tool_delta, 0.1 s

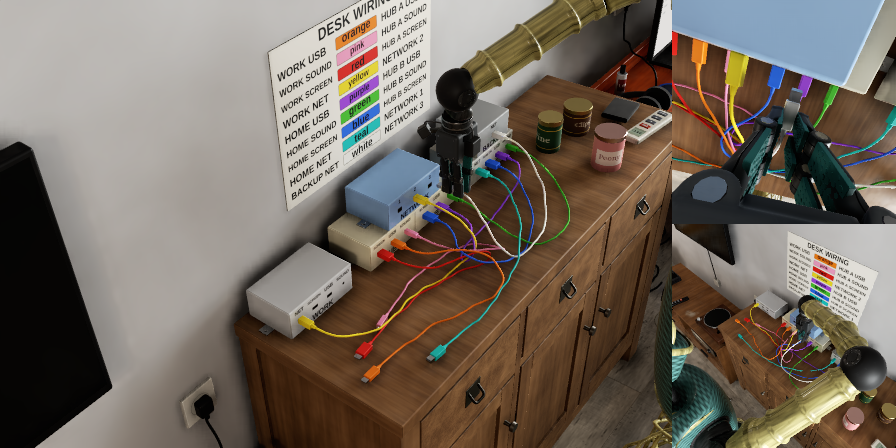R 193 1083 1497, 1 100 -1, 64 0 77, 14. Camera 1211, -4 62 79, 100 6 0

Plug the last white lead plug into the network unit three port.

R502498501500500500486
